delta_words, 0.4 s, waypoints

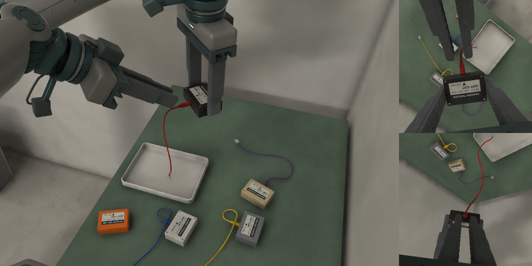R -60 399 497, 69 64 34, -44 0 90, 14. L 7 425 530, -1 100 0, -44 0 90, 70. Camera 758, 0 70 71, 100 0 0

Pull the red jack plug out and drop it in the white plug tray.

R right 15 down 23 away 7 tipaway 0 L right 0 close 10
